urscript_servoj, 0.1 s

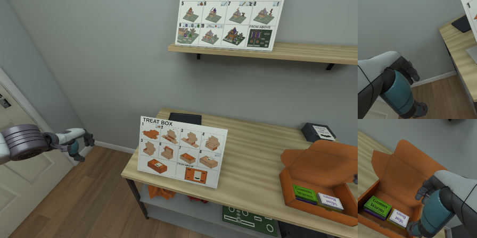R joints 93 125 -102 129 55 -39 41, 320 -648 207, 6 -3 -100, 94 -35 7, 60, tips 22 17 153, 30 98 154, 5 98 154. L joints 91 89 -101 127 43 -47 58, 532 423 177, 6 0 -100, -100 0 -6, 60, tips 21 -18 153, 30 -98 154, 6 -98 154. Torso joints 556. Base. Camera 129 -1 706, 76 -1 -65, -1 -100 0
servoj([1.6147, 2.1862, -1.7850, 2.2573, 0.9573, -0.6728, 0.7141]) # right
rq_move(126) # right
set_thumb([0.022, 0.017, 0.153]) # right
set_index([0.030, 0.098, 0.154]) # right
set_middle([0.005, 0.098, 0.154]) # right
servoj([1.5837, 1.5559, -1.7578, 2.2247, 0.7431, -0.8227, 1.0133]) # left
rq_move(126) # left
set_thumb([0.021, -0.018, 0.153]) # left
set_index([0.030, -0.098, 0.154]) # left
set_middle([0.006, -0.098, 0.154]) # left
set_torso([0.556])
set_base([0.000, 0.000, 0.0000])

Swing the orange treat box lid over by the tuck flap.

servoj([1.6355, 2.1740, -1.7928, 2.2680, 0.9462, -0.6913, 0.7239]) # right
rq_move(125) # right
set_index([0.030, 0.097, 0.154]) # right
set_middle([0.005, 0.099, 0.154]) # right
servoj([1.5857, 1.5573, -1.7559, 2.2275, 0.7431, -0.8247, 1.0135]) # left
rq_move(125) # left
set_thumb([0.022, -0.017, 0.153]) # left
set_index([0.030, -0.099, 0.154]) # left
set_base([-0.003, -0.006, -0.0043])
